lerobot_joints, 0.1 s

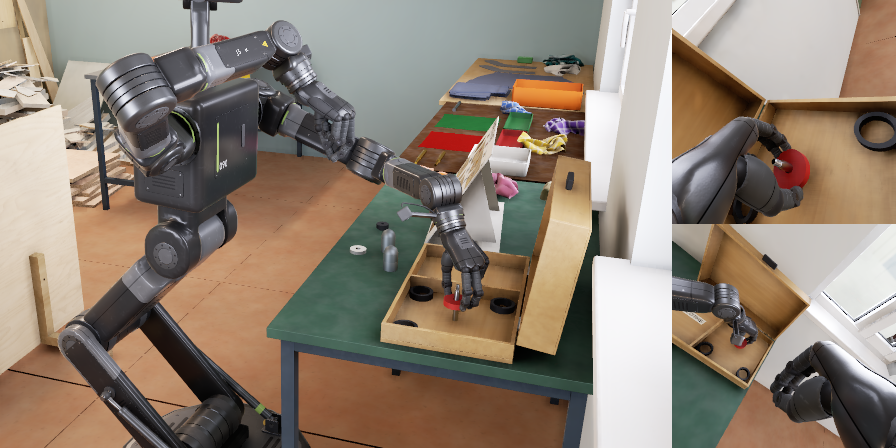R joints 141 52 -101 124 95 -81 68, 386 -166 1171, 0 0 -100, 100 9 0, 0, tips 16 42 124, 24 50 125, 6 49 125, -10 41 60, -22 40 55. L joints 70 6 -67 58 56 -58 7, 620 -52 862, 0 0 -100, -75 66 0, 45, tips 16 -17 124, 24 -77 126, 7 -76 125, -10 -43 56, -22 -42 50. Torso joints 282. Base. Camera 865 -1447 1556, -32 88 -36, 94 35 2
{"right_j1.pos": 141.2, "right_j2.pos": 51.7, "right_j3.pos": -101.5, "right_j4.pos": 124.3, "right_j5.pos": 95.3, "right_j6.pos": -81.0, "right_j7.pos": 67.7, "right_grip.pos": 0, "right_thumb_x.pos": 15.6, "right_thumb_y.pos": 41.5, "right_thumb_z.pos": 123.6, "right_index_x.pos": 24.1, "right_index_y.pos": 50.0, "right_index_z.pos": 125.2, "right_middle_x.pos": 6.1, "right_middle_y.pos": 49.5, "right_middle_z.pos": 125.1, "right_ring_x.pos": -9.9, "right_ring_y.pos": 40.9, "right_ring_z.pos": 60.5, "right_little_x.pos": -21.7, "right_little_y.pos": 40.2, "right_little_z.pos": 54.8, "left_j1.pos": 70.4, "left_j2.pos": 5.7, "left_j3.pos": -66.7, "left_j4.pos": 58.2, "left_j5.pos": 56.3, "left_j6.pos": -57.9, "left_j7.pos": 6.6, "left_grip.pos": 47, "left_thumb_x.pos": 15.7, "left_thumb_y.pos": -16.6, "left_thumb_z.pos": 124.5, "left_index_x.pos": 23.9, "left_index_y.pos": -77.2, "left_index_z.pos": 125.6, "left_middle_x.pos": 6.5, "left_middle_y.pos": -75.8, "left_middle_z.pos": 125.2, "left_ring_x.pos": -10.1, "left_ring_y.pos": -43.4, "left_ring_z.pos": 55.6, "left_little_x.pos": -22.0, "left_little_y.pos": -42.2, "left_little_z.pos": 50.4, "t1.pos": 282.2, "forward.pos": 0.0, "left.pos": 0.0, "turn_left.pos": 0.0}

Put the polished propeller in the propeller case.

{"right_j1.pos": 141.2, "right_j2.pos": 51.7, "right_j3.pos": -101.4, "right_j4.pos": 124.3, "right_j5.pos": 95.3, "right_j6.pos": -81.0, "right_j7.pos": 67.8, "right_grip.pos": 0, "right_thumb_x.pos": 15.9, "right_thumb_y.pos": 45.1, "right_thumb_z.pos": 122.5, "right_index_x.pos": 23.4, "right_index_y.pos": 48.5, "right_index_z.pos": 124.9, "right_middle_x.pos": 6.0, "right_middle_y.pos": 48.1, "right_middle_z.pos": 124.5, "right_ring_x.pos": -9.9, "right_ring_y.pos": 41.0, "right_ring_z.pos": 60.6, "right_little_x.pos": -21.4, "right_little_y.pos": 40.2, "right_little_z.pos": 54.8, "left_j1.pos": 69.8, "left_j2.pos": 5.7, "left_j3.pos": -66.8, "left_j4.pos": 58.1, "left_j5.pos": 56.0, "left_j6.pos": -57.4, "left_j7.pos": 6.5, "left_grip.pos": 31, "left_thumb_x.pos": 17.1, "left_thumb_y.pos": -31.4, "left_thumb_z.pos": 122.4, "left_index_x.pos": 22.6, "left_index_y.pos": -68.1, "left_index_z.pos": 124.3, "left_middle_x.pos": 6.2, "left_middle_y.pos": -69.6, "left_middle_z.pos": 124.1, "left_ring_x.pos": -10.2, "left_ring_y.pos": -43.6, "left_ring_z.pos": 55.4, "left_little_x.pos": -21.6, "left_little_y.pos": -42.2, "left_little_z.pos": 50.3, "t1.pos": 282.2, "forward.pos": 0.2, "left.pos": 0.2, "turn_left.pos": 0.0}
